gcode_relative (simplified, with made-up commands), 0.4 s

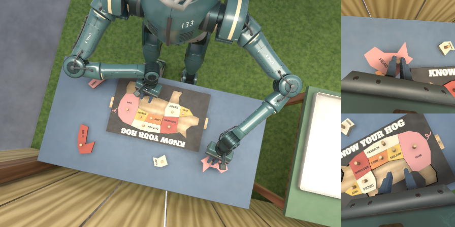R 367 -60 92, 45 -10 -89, -21 -98 0, 32. L 589 309 94, 54 -11 -83, -22 -98 -1, 11. Base. Camera 500 84 1245, -8 -1 -100, -23 97 1

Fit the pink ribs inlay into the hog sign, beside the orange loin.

T1 G91 G1 X-18.6 Y-80.7 Z0.4 A0.4 B0.2 C-15.9 S31.5
T2 G91 G1 X-43.6 Y-52.2 Z0.0 A0.2 B0.2 C15.7 S6.5
